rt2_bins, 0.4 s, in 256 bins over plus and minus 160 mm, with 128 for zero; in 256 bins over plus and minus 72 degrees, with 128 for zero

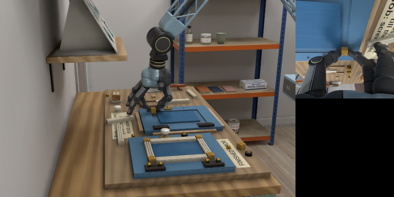R 717 -25 63, 9 -21 -97, 99 11 7, 15, tips 0 -21 176, 30 95 177, 0 17 178, -30 95 176. Base. Camera 743 1292 507, 0 -95 -30, -100 1 -1

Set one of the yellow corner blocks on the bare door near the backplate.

0 127 128 126 128 128 128 255 128 128 128 128 128 128 128 128 128 128 128 128 128 128 128
